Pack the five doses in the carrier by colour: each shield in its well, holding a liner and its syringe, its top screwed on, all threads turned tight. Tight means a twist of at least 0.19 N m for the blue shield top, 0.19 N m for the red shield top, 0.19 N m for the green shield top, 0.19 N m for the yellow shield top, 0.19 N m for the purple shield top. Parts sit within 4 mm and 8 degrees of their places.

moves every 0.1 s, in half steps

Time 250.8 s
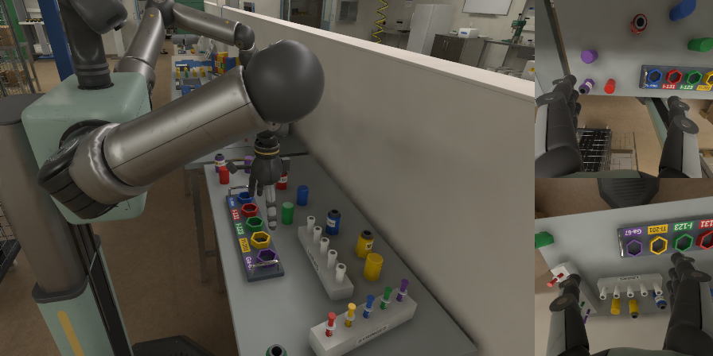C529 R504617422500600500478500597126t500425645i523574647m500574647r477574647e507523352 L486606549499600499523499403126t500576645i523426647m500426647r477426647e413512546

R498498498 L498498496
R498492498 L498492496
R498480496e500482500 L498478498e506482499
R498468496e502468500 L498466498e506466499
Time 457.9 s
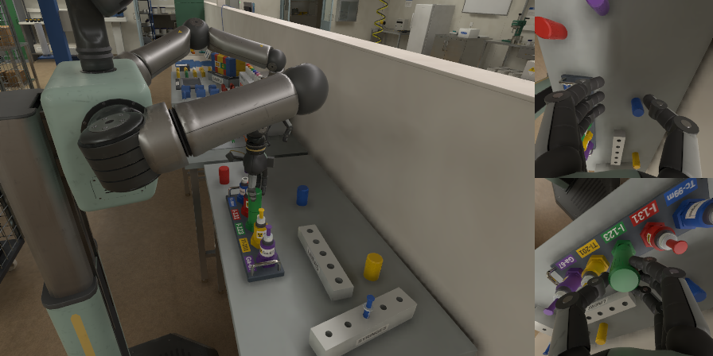C529 R496639473500600500526500597036t500473644i523516646m500527646r477513646e519539410 L512626549500600500596500529056t500538645i523464647m500464647r477464647e440529546

R498496498500540500500t500516495i500492497m500489497r500492497
R498494500500520500500t500505499i500497499m500496499r500497499
R496494500t500499500i500501500m500501500r500501500
R496494500
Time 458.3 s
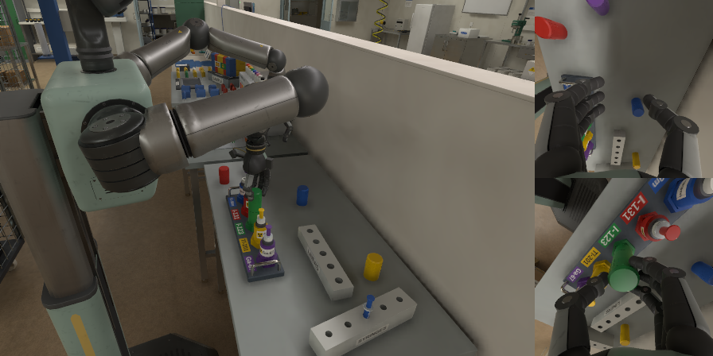C529 R495639473500600500543500590039t500471645i523516646m500528647r477513646e519541410 L512626549500600500596500529056t500538645i523464647m500464647r477464647e440529546

Ri500501500m500501500r500501500
R498496498500488500500t500501500i500501500m500502500r500501500
R498498496500472500500t500499500i500504500m500504500r500503500
R500498496500450500500t500495499i500509500m500507500r500510499
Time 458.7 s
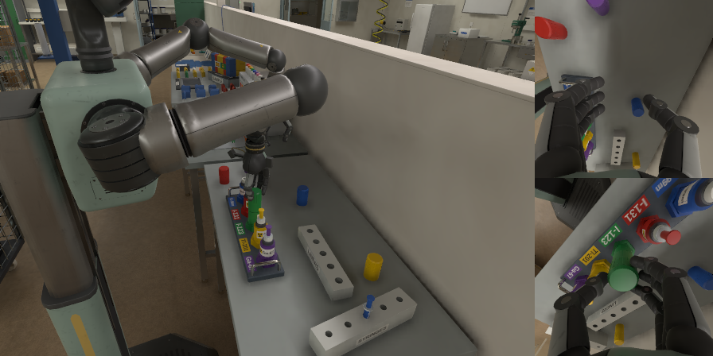C529 R495639474500600500534500594043t500469645i523518646m500530647r477515647e519540410 L512626549500600500596500529056t500538645i523464647m500464647r477464647e440529546

R500498496500430500500t500490499i500516500m500509500r500518499
R500498498502414500500t500489499i500514500r500520499e490476505
R498498496502402500500t500494500m500503500r500513500
R498498496500400500500t500499501m500499500r500505501
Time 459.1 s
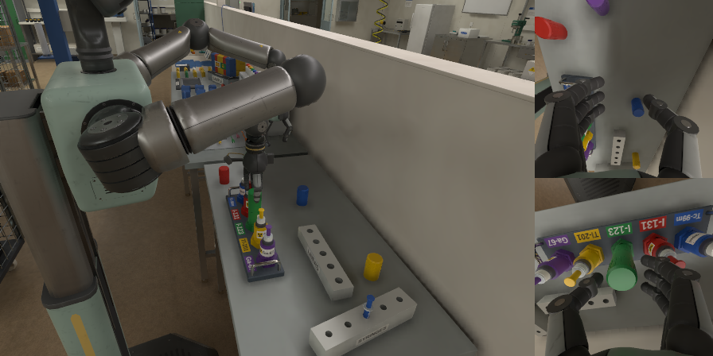C529 R495638474500600500474500597061t500459644i523534646m500538647r477534646e517535410 L512626549500600500596500529056t500538645i523464647m500464647r477464647e440529546

R498500496500398500500t500502501e487474509
R500500496500398500500t500503500m500498500
R500498496500398500500t500502500i500498500r500498500
R500498496500398500500t500504500i500495500m500495500r500495500
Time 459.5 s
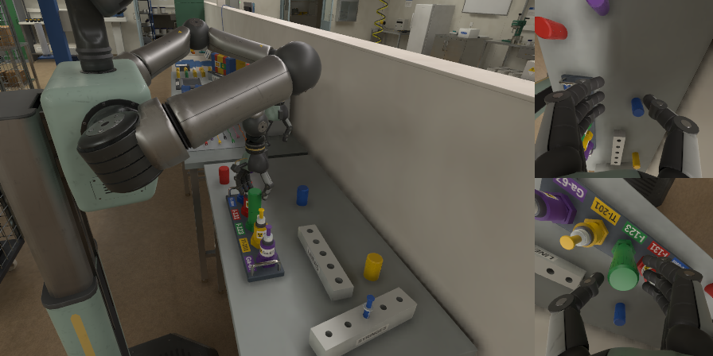C529 R495639474500600500415500552057t500461645i523535646m500536647r477535647e515530412 L512626549500600500596500529056t500538645i523464647m500464647r477464647e440529546

R498498496500398500500t500505500m500495500r500495500e483472509
R498498496502398500500t500505500i500495500m500495500r500495500
R500498496502398500500t500505500i500495500m500495500r500495500
R500500496500400500500t500505500i500495500m500495500r500495500e481474512
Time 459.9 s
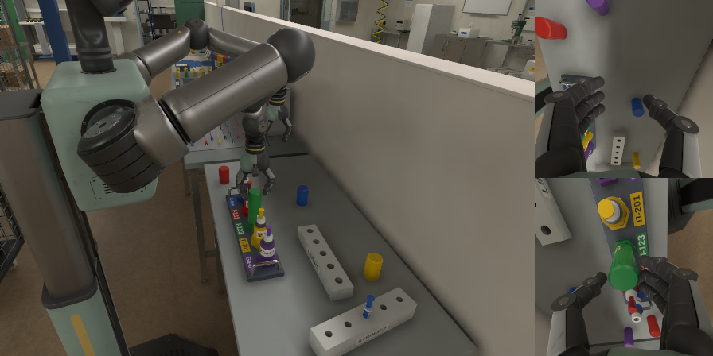C529 R495639473500600500401501488048t500465645i523530646m500531647r477530647e511524413 L512626549500600500596500529056t500538645i523464647m500464647r477464647e440529546

R498500498500400500500t500505500i500495500m500495500r500495500
R498498498500410500500t500505500i500495500m500499500r500495500
R500498496500422500500t500505500i500495500r500495500
R500498496500440500500t500501500i500495500r500495500e485486507
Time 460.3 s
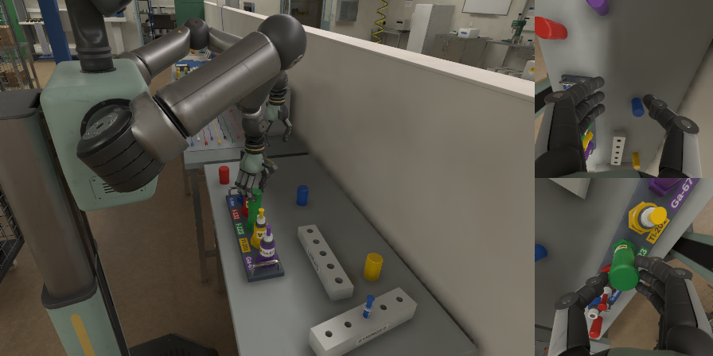C529 R495639474500600500432500427041t500470645i523524646m500529647r477524647e507519416 L512626549500600500596500529056t500538645i523464647m500464647r477464647e440529546

R500498496500460500500i500495500r500495500
R498500496500480500500t500499500i500495500r500494500
R498500498i500495500r500494500
Ri500500501r500494500
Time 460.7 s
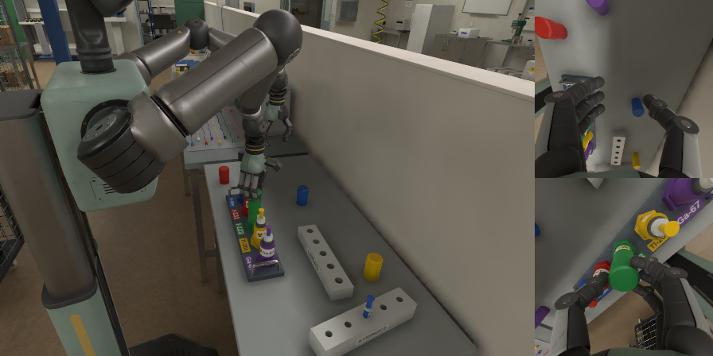C529 R495639473501600500453500412042t500470645i523518647m500529647r477517647e505517416 L512626549500600500596500529056t500538645i523464647m500464647r477464647e440529546

Ri500501500r500497500
Rt500512497i500494498m500493499r500494498
Rt500522493i500489496m500488497r500490495
Rt500523492i500488496m500487497r500488495
Rt500522492i500488496m500486496r500488495
Rt500525491i500487496m500484496r500486495
Rt500527489i500486495m500483495r500485494
Rt500530487i500484494m500481494r500483493
hold
R498498496502502500500i500485494
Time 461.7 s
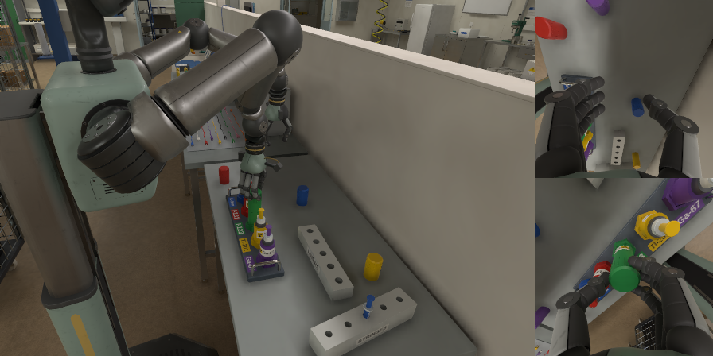C529 R495639473500600499453500412036t500473644i523515646m500528646r477514646e505517417 L512626549500600500596500529056t500538645i523464647m500464647r477464647e440529546

R500498496502512500500
R500498498500528500500
R500498498500550500500t500528488i500487494m500483495r500486494
R500498498502568500500t500522492i500490496m500486496r500489495e515518493
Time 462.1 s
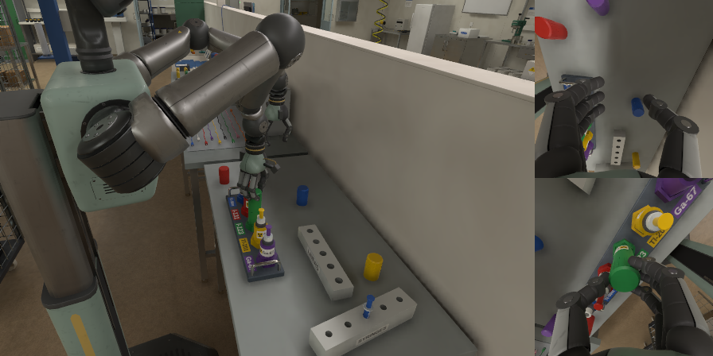C529 R495639473500600500435500424036t500473644i523515646m500528646r477514646e507519416 L512626549500600500596500529056t500538645i523464647m500464647r477464647e440529546

R500498498502584500500t500521493m500486497r500489496
R500498498500594500500t500523491i500489496m500485496r500488495
R502498498500600500500t500522492m500486496e519526492
R502498498500602500500t500521493i500490497r500489496
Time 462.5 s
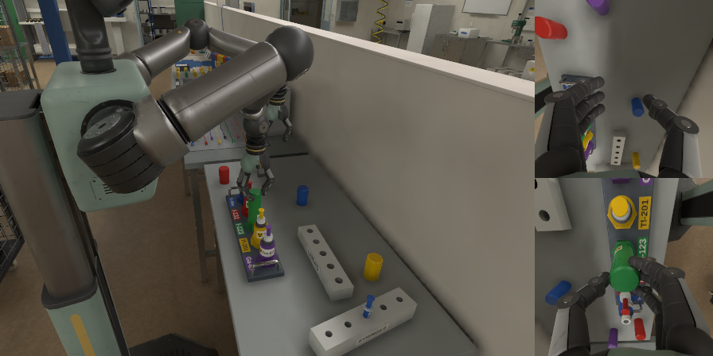C529 R496639473500600500404500471037t500473644i523515646m500528647r477514646e511524413 L512626549500600500596500529056t500538645i523464647m500464647r477464647e440529546

R500498496500602498500t500523492i500489496m500485496r500488496
R500498496500600498500t500526490i500487495m500483496r500486495
R502498496500600500500t500525491m500484496e513526493
R502498496500600500500t500526490m500483495
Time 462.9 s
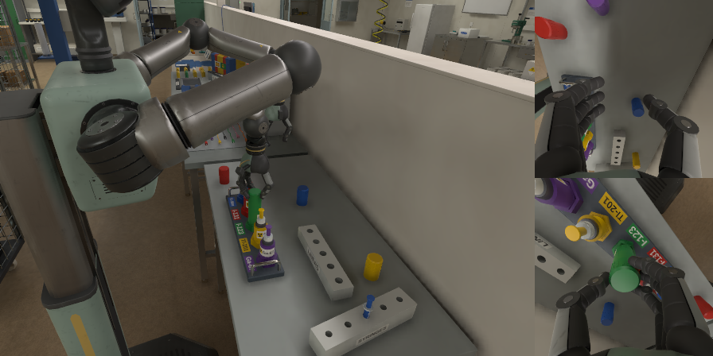C529 R496639473500600500415500553037t500474644i523515646m500528647r477515647e515530411 L512626549500600500596500529056t500538645i523464647m500464647r477464647e440529546

R500496496500592498500t500528488i500486494m500481494r500484493
R500496498500580498500t500530487m500480494r500482492
R504498500500560500500i500491496r500478491
R506496499500542500500i500496498r500476490
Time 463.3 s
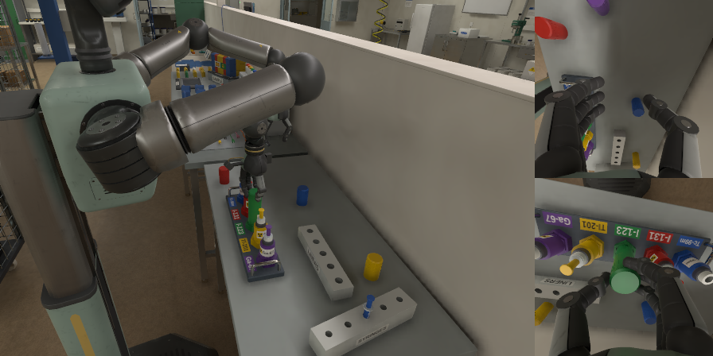C529 R495640472500600500456500590036t500474644i523507644m500528646r477519647e518535410 L512626549500600500596500529056t500538645i523464647m500464647r477464647e440529546

R506496499500524500500
Ri500500499r500475489
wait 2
Rt500515495i500500499m500489498r500486496
R506498501t500499500i500499500m500499500r500499500
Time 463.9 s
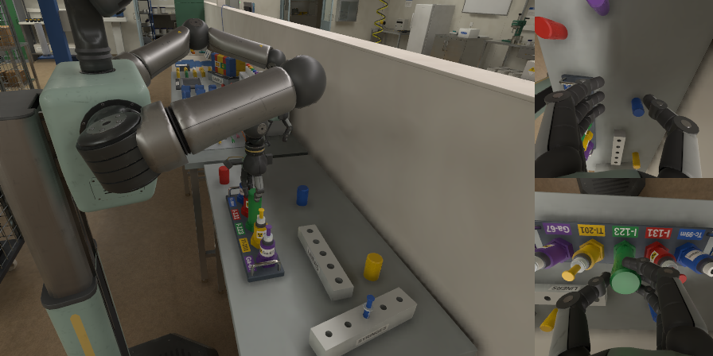C529 R495640472500600500464500593037t500474644i523507644m500528646r477520648e518536410 L512626549500600500596500529056t500538645i523464647m500464647r477464647e440529546

Ri500501500m500501500r500501500
R506496499
R508484499t500501500i500502500m500501500e496482498
R508468497500500498500i500501500e496474494
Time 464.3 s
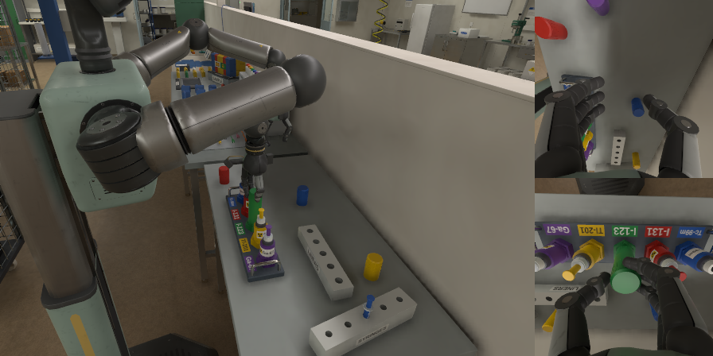C529 R495639473500600500466500594041t500472644i523509644m500530647r477522648e518535410 L512626549500600500596500529056t500538645i523464647m500464647r477464647e440529546

R515448491500494498500t500497500i500504500m500503500r500502500e498466482
R528440480500488500500t500492500i500512501m500507500r500508499e503462466
R553452465500480500500t500489500i500519500m500510499r500514498e508466453
R571476456500472502500t500487500i500524501m500511500r500514499e514478447
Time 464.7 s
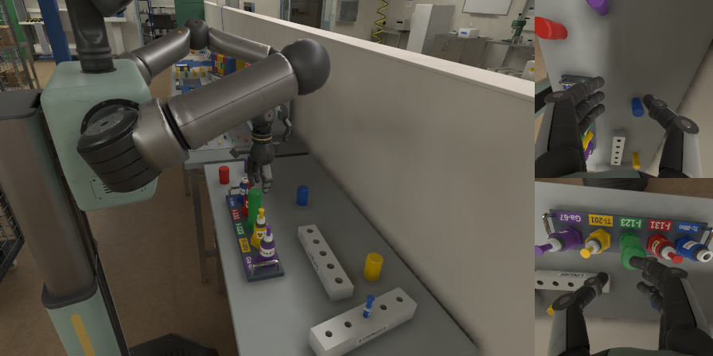C529 R502628469500600500458500591053t500466645i523520645m500536647r477529647e518527403 L512626549500600500596500529056t500538645i523464647m500464647r477464647e440529546

R582498451500466502500i500519501r500510499
R588510448500464502500t500495500i500511501m500503500r500505500
R590516446500462500500t500499500
R590516446500462500500t500501500m500498500
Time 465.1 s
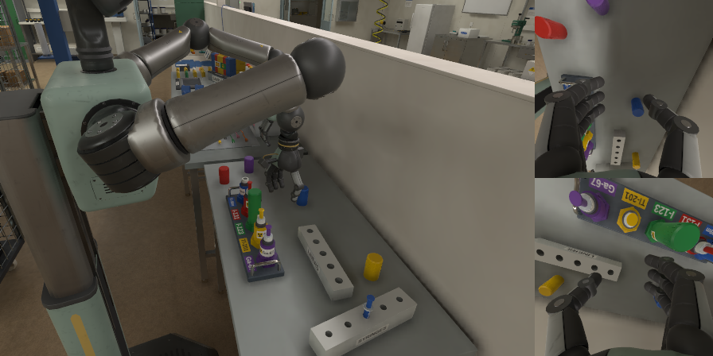C529 R521630458499600500436499577067t500458645i523538647m500543647r477538647e522526391 L512626549500600500596500529056t500538645i523464647m500464647r477464647e440529546

R590516446500462500500m500498500
R590516448502464500500m500497500e506502471
R592518448502464500500m500497500e506506475
R592516446502464500500e512524475
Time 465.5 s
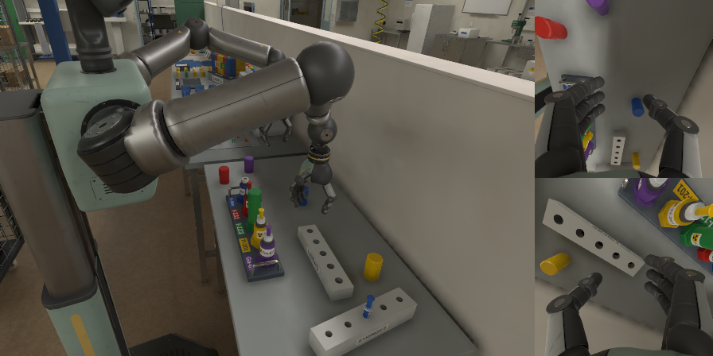C529 R541634447498600500417498556064t500458645i523538647m500540647r477539647e524527383 L512626549500600500596500529056t500538645i523464647m500464647r477464647e440529546

R590516446500462500500e516538475
R590518446500462500500e516546481
R590518448502462500500e513542489
R590518448502462500500e510538497
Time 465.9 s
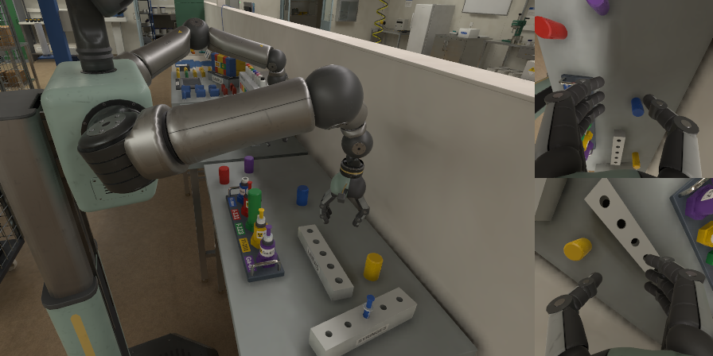C529 R561638436497600500405497531063t500459645i523538647m500539647r477539647e527535377 L512626549500600500596500529056t500538645i523464647m500464647r477464647e440529546

R590516446500464500500e509540509
R584518451500466500500e508546519
R569530460502470500500e506548528
R554542469502476498500e505550530
